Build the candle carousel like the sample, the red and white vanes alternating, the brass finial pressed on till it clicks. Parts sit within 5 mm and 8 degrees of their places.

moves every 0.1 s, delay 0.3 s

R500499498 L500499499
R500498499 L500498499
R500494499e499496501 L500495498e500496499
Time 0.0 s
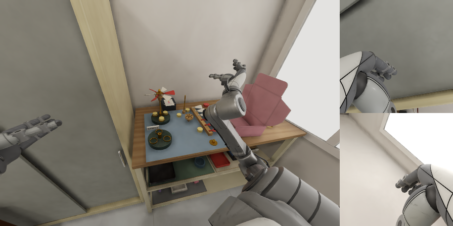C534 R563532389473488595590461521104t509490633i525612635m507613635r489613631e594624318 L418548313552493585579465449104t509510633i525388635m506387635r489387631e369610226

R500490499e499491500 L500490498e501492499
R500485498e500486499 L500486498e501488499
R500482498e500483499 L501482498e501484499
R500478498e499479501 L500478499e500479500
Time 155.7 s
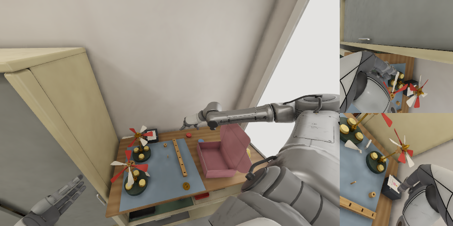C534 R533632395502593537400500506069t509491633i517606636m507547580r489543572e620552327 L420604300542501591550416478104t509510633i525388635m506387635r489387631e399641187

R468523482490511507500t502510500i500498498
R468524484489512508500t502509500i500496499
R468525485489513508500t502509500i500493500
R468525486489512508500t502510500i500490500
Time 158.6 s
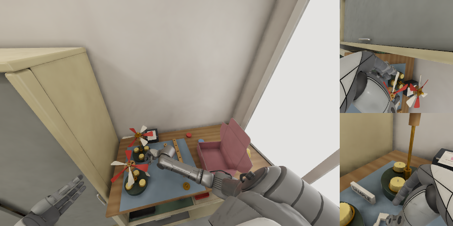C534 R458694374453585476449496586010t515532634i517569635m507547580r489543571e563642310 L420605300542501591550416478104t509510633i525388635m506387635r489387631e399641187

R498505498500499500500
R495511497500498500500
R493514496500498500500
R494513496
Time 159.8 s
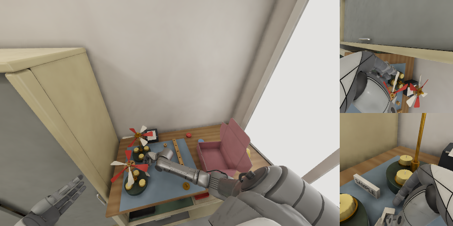C534 R454701373454585474447497584010t516532634i517569635m507547580r489543571e559642311 L420604300542501591550416478104t509510633i525388635m506387635r489387631e399641187

hold
Ri501495500
R499503498t501506500i501495500
Ri500495500
Rt501507500i500495500
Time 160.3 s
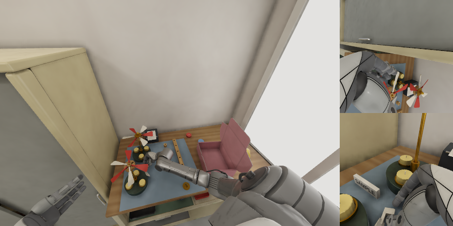C533 R454701373454585474447497584008t516532635i517567635m507547580r489543571e559642312 L420605300542501591550416478104t509510633i525388635m506387635r489387631e399641188

Rt501508499i500495500
Rt502509499i501495500
Rt502510499i501495500
Rt502510499
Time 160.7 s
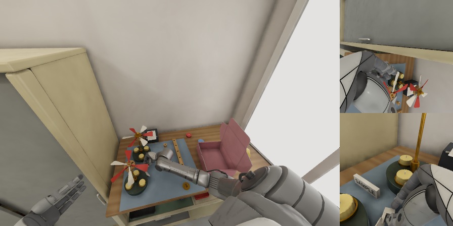C533 R454701373454585474447497584004t516534635i517561636m507547580r489543571e559642312 L419604300542501591550416478104t509510633i525388635m506387635r489387631e399641188

hold
Rt502513497i501495499r500500499
Rt502517496i501492497m500500498r500501498
Rt502516496m500500496r500500497
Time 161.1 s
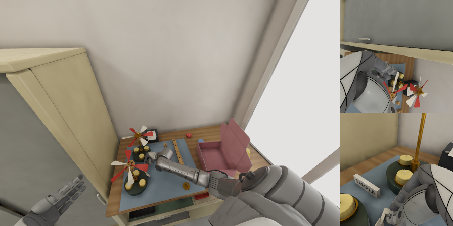C533 R454701373454585474446497584000t516536636i518555636m507547580r489543571e559642312 L419604300542501591550416478104t509510633i525388635m506387635r489387631e399641188

R499504499t502516496r500500497
R502503498t502515496m500500497r500500497
R506502496t502514496m500500497r500500497
R509502494t502513496m500500497r500500497
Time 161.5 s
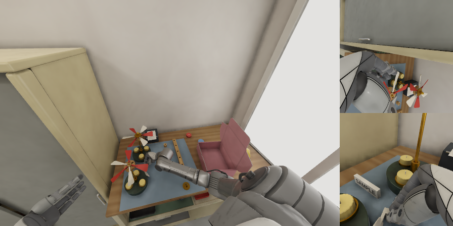C533 R454701373454585474447497584000t516538636i518553635m507547577r489544569e559642312 L419605300542501591550416478104t509510633i525388635m506387635r489387631e399641188

R511501492t502512496m500500497r500501497
R511501492
R509500493t501509497m500501497r500501498
R505497496t501507498i502491497r500501499
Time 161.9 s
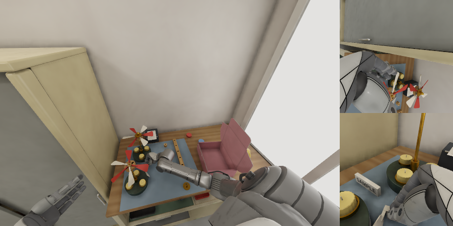C534 R457701371454585474447496585000t517543635i518557636m507547573r490544565e562642310 L420605300542501591550416478104t509510633i525388635m506387635r489387631e399641187

R502494498t501506498i501494498m500501499
R500494500t501506498m500500501r500500501
Rt501507498m500500502
Rt501508498i501493498
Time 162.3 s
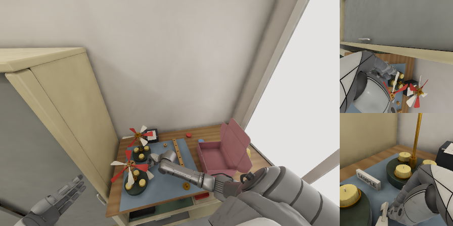C534 R459701369454585475447496585000t517544635i518555636m507548570r489545562e564643308 L420604300542501591550416478104t509510633i525388635m506387635r489387631e399641187

Ri501492497m499500500
Rt501508497m500500499
Rt500503498i500497499m500500501r500500501
Rt499495499i499506500m500499506r500499505
Rt498489500i498513500m500500507r500498507
Rt498489500m500500506r500499506
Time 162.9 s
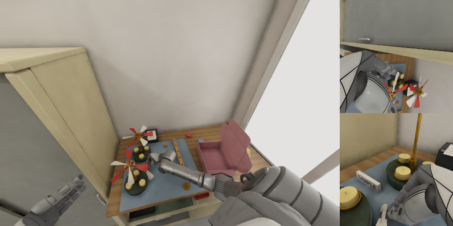C534 R459700369454585474447497585000t517544635i518556636m507548571r489545563e565643308 L420604300542501591550416478104t509510633i525388635m506387635r489387631e399641187

Ri499509500
Rm500500502
hold
hold
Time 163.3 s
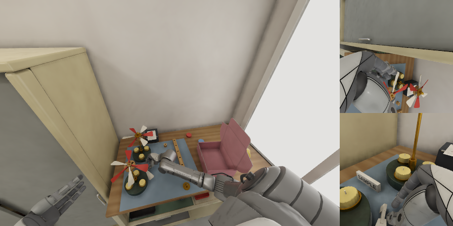C534 R459700369454585474447497585006t516535634i517566636m507548578r490543570e565643308 L420604300542501591550416478104t509510633i525388635m506387635r489387631e399641187

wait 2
R502492495502499500500
R504486489504497500500
R508490480508493499500
R510497473512490499500
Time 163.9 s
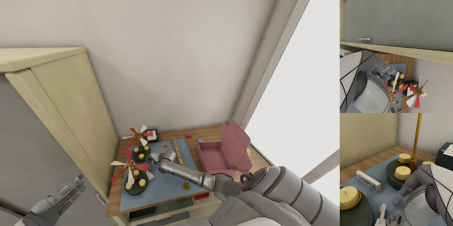C534 R459700369454585474447497585010t515532634i516569635m507548580r489544571e565643308 L420604300542501591550416478104t509510633i525388635m506387635r489387631e399641187

R511502470513489499500
R510504473512490499500
R507507483507494499500
R503510493503497500500
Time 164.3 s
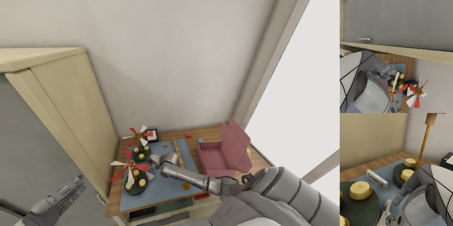C534 R462697362457588480439488579010t515532634i516569635m507548580r489544571e571643303 L420604300542501591550416478104t509510633i525388635m506387635r489387631e399641187

R501508498
hold
R503503500500499500500
R506502501500498499500
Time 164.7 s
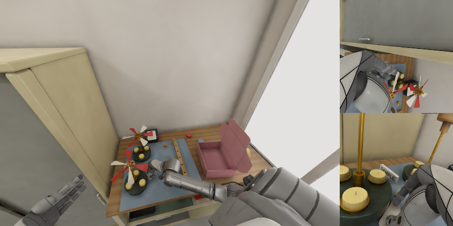C534 R465700355460591487432480570010t515532634i516569635m507548580r489544571e576644299 L420604300542501591550416478104t509510633i525388635m506387635r489387631e399641188

R510502502501497499500
R512501502502496499500t499496502
R509501501501497499500t499495502
hold
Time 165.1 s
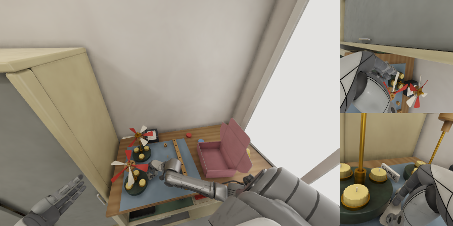C533 R466700356461591487430480569007t516535633i516569635m507548580r489544571e577643300 L420605300542501591550416478104t509510633i525388635m506387635r489387631e399641188

hold
Rt500498500
R500499500
R496497499
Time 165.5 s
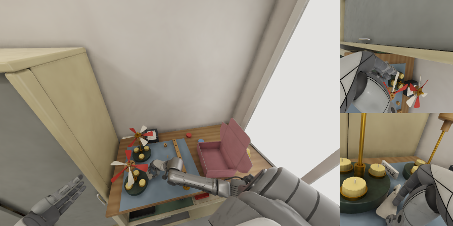C534 R469700356462592486428480566010t515532635i516569635m507548580r489544571e580641303 L420604300542501591550416478104t509510633i525388635m506387635r489387631e399641187

R492496498
R490497496500504502500
R491500496499509503500t500501500
R495503497499507502500
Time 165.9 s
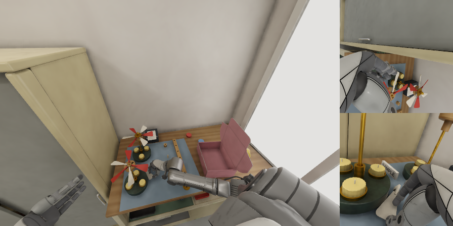C534 R468700356462592486427480566011t515531635i516569635m507548580r489544571e580641303 L420604300542501591550416478104t509510633i525388635m506387635r489387631e399641187

R498506498
hold
hold
hold
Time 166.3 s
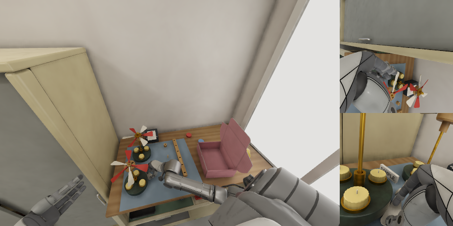C533 R465700355459590488433479572010t515532635i516569635m507548580r489544571e575645296 L420604300542501591550416478104t509510633i525388635m506387635r489387631e399641188

hold
R501500499
R502494500t500500499
R504487505
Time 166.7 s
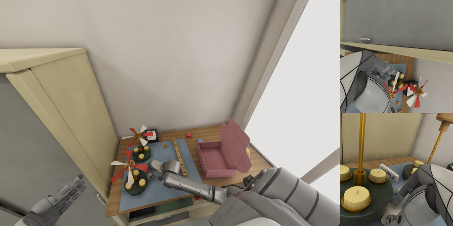C533 R464700355459590488434479572010t516532634i516569635m507548580r489544571e574645297 L419605301542501591550416478104t509510633i525388635m506387635r489387631e399641188

R508483508t500499500
R507486505
R503490501t500500501
hold
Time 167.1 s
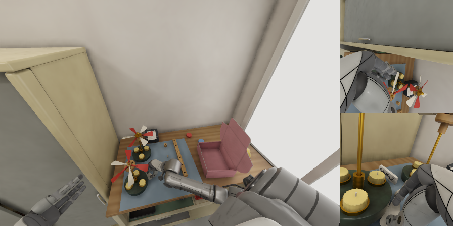C534 R466697356459590488434479572010t516532634i516569635m507548580r489544571e576644296 L420605300542501591550416478104t509510633i525388635m506387635r489387631e399641187

hold
hold
hold
hold
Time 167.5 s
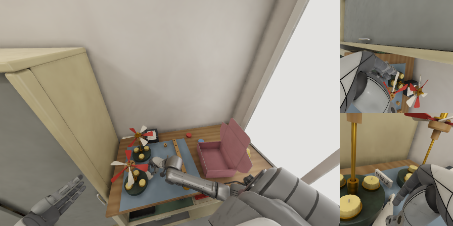C534 R467693357459590488434479572010t515532635i516569635m507548580r489544571e578643298 L420604300542501591550416478104t509510633i525388635m506387635r489387631e399641187

Rt499495501i499507502
Rt497483502i499520503
Rt495469501i500534501
Rt495465498i501534497
Rt496475496i501522496
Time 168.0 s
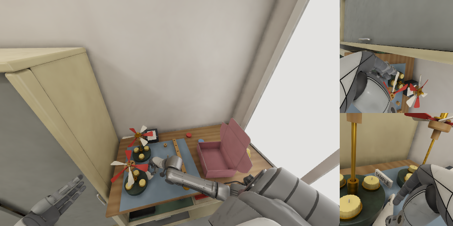C534 R467693357459590488434479572015t515529635i516573637m507548580r489544571e578643298 L420604300542501591550416478104t509510633i525388635m506387635r489387631e399641187

hold
hold
hold
hold
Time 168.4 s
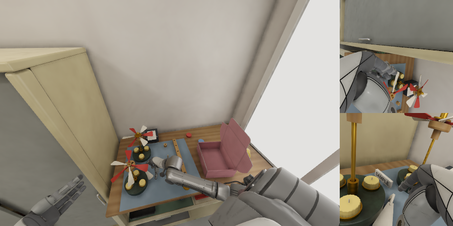C534 R467693357459590488434479572070t509493634i516610635m507548580r489544571e578643298 L420605300542501591550416478104t509510633i525388635m506387635r489387631e399641187

hold
R500499500t500501500i500497501
R495499503t501506501i500493501
R490500507t502509501i500490501
R487501510500500499500t502511500i500490500
R487502511499500497500t502511500i500490500
R486502510498500496500t502510497i500490496
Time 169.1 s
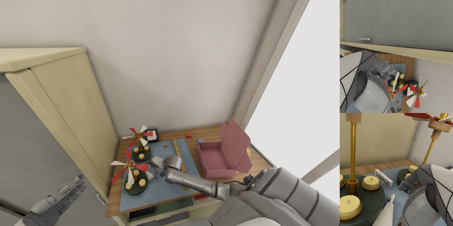C534 R466693358459590488434479572069t509492633i517608635m507548580r489544571e577643299 L420604300542501591550416478104t509510633i525388635m506387635r489387631e399641187

R487502509497500495500t502510494i500490493
R489503509497500494500t503510491i500490490
R491503508498500495500t502509491i500491492
R495501504499500497500t501504495i500496495
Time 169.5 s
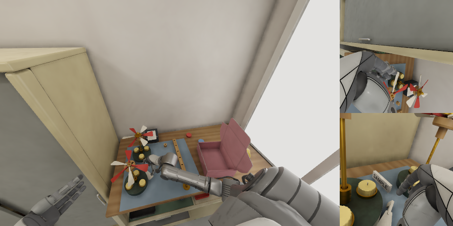C534 R460695362462591487433483572048t511507633i517594635m507548580r489544571e571643305 L420605300542501591550416478104t509510633i525388635m506387635r489387631e399641187

Rt501502497i500496498
Rt500501499
R501499499500500500500
Rt500503500
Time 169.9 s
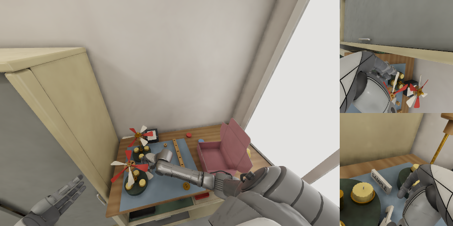C534 R457696365468593483432490572030t514518623i517582624m507548580r489544571e565642310 L420605300542501591550416478104t509510633i525388635m506387635r489387631e399641187

R500501499t500500501i500499500
R499506498t500503500i501496499m500499499r500500499
R497510497500501500500t500500499i500499500m500499500r500500501
R496511497t500499500
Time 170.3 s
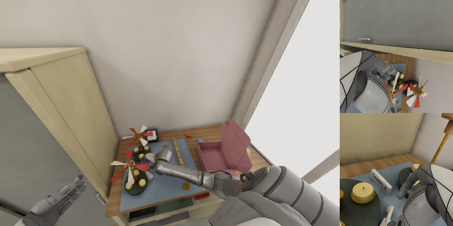C534 R457696366468593483432490572028t515519622i517580623m507548580r489544571e565642310 L420604300542501591550416478104t509510633i525388635m506387635r489387631e399641187

R497509497t500501500i499502501r500500501
R498505498i500501500
Ri500501500
Rt500502500
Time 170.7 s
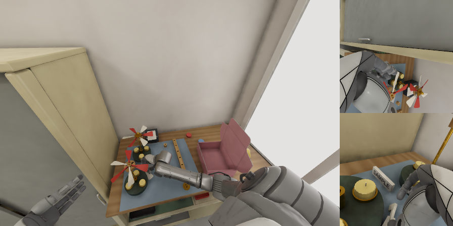C534 R455700365468593483432490573026t515520622i517578623m507547580r489544572e562643309 L420605300542501591550416478104t509510633i525388635m506387635r489387631e399641187

Rt500502500
Rt500503501
hold
hold
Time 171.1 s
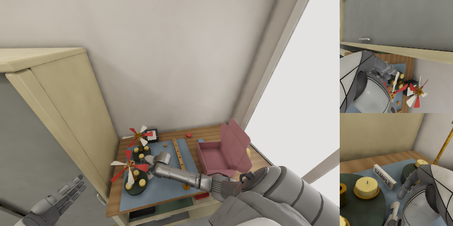C534 R455701365469593483432490573026t515521622i517579623m507547580r489544572e561643309 L420604300542501591550416478104t509510633i525388635m506387635r489387631e399641187

Rt500500501
Rt500499501
hold
Rt500498501
hold
Rt500502500i500498500
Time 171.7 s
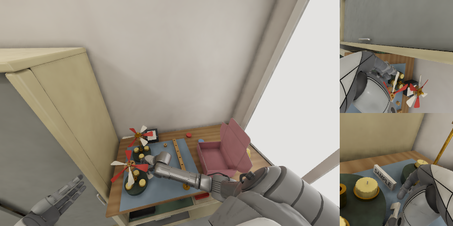C534 R455701365469593483432490573023t515524622i517579623m507547580r489544572e561643309 L420605300542501591550416478104t509510633i525388635m506387635r489387631e399641187

R501501500500503500500t501505500i501495500
R502501500500505500500
Rt501504500i501495500
Rt500504500i500495500
Rt500499500i500495500
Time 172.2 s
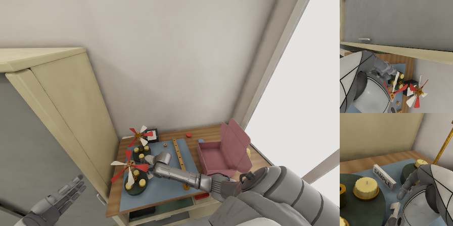C534 R455701365469594484433491574020t516525622i517577623m507547580r489544572e561644308 L420605300542501591550416478104t509510633i525388635m506387635r489387631e399641187

Rt500501500i500499499r500500499
Rt500504500i500497499m500500497r500500497
Rt500504500
Rm500500496r500500497
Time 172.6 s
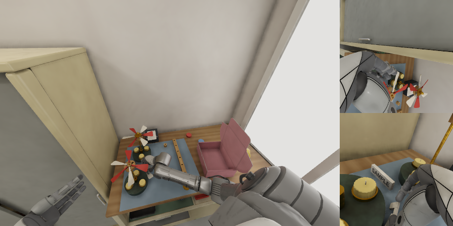C534 R455701365468593485436490576015t516528622i518573624m507547580r489544572e561644306 L420604300542501591550416478104t509510633i525388635m506387635r489387631e399641187

Rt500504499m500500497r500500497
Rt500504499m500500497r500500497
Ri501496499m500500497r500500497
R501500500
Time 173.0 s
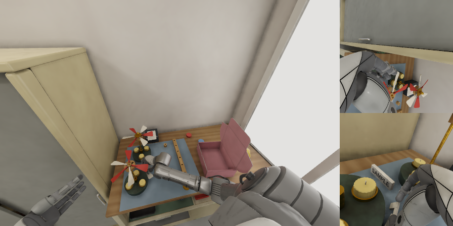C534 R455701365468593485436490576015t516529622i518572624m507547576r489544568e561645306 L420604300542501591550416478104t509510633i525388635m506387635r489387631e399641187

R504497502m500501498r500501498
R509495504
R516494504501498500500
R523495503502495500500
R525497501502491500500t500503500i500498499
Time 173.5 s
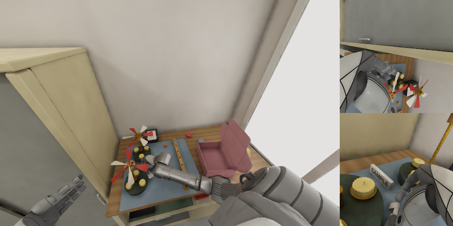C534 R456700366468593485436490576015t516529622i518572624m507547572r489544564e561644306 L420605300542501591550416478104t509510633i525388635m506387635r489387631e399641187

R524499499503487499500m500500501r500500501
R523499497504485498500
R522499497504485498500t500504499i500497499
R521498497504485499500
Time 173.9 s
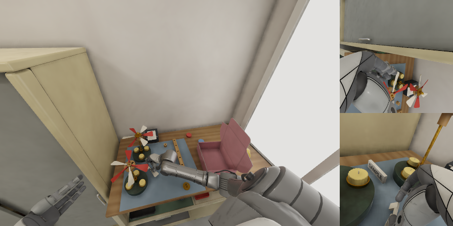C534 R465699367470594484429489569015t516529622i518572624m507548572r489545564e570640310 L420604300542501591550416478104t509510633i525388635m506387635r489387631e399641187

R522498496504484499500
R522498496504484499500t500504499
R522498497503485498500i501496499e513462533
R522499497503485498500m500500499r500500499
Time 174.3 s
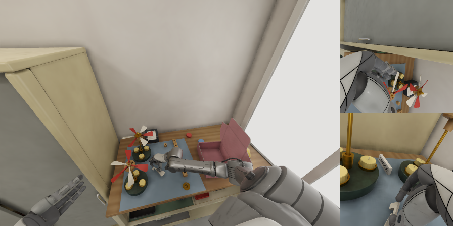C534 R475699365476596485415486551015t516529622i518573624m507548573r489545565e581630320 L420605300542501591550416478104t509510633i525388635m506387635r489387631e399641187

R521499497503485499500
R516502497503488499500t500505499
R511504497502492499500
R506503497t500504499
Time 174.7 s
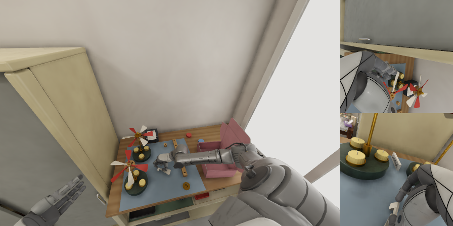C534 R484699364481597486406486530015t516529622i518572624m507548572r489545564e588615331 L420604300542501591550416478104t509510633i525388635m506387635r489387631e399641187

R502500499t500503499r500500501
Rt500503499i500496499m500500501
Rt500503499
Rt500502499i500497499
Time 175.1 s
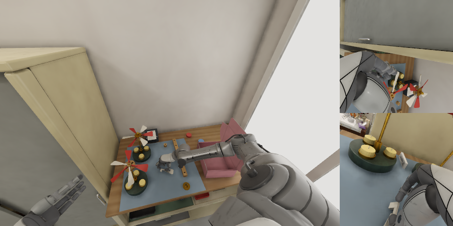C534 R488700364483598487403486521015t516529622i518573624m507548572r489545564e588607338 L420604300542501591550416478104t509510633i525388635m506387635r489387631e399641187

Rt500501500i500499500
Rt500499500i501500500m500500499
Ri501501500
Rt500498500i500502500
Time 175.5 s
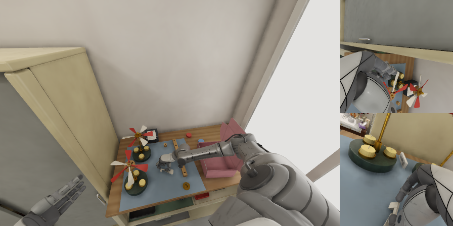C534 R488700364483598486403486521015t516529622i517573624m507548573r489545565e588606338 L420604300542501591550416478104t509510633i525388635m506387635r489387631e399641187

hold
Rt499496500i499504500
Rt499495500i499504500m500500503r500499502
Rm500499505r500499504
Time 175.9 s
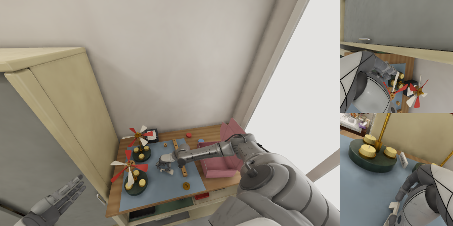C534 R488701364483598486403486520017t516528622i518574624m507548572r489545565e588606338 L420604300542501591550416478104t509510633i525388635m506387635r489387631e399641187

Rm500500506r500499505
Rm500500505r500500504
hold
R500497499
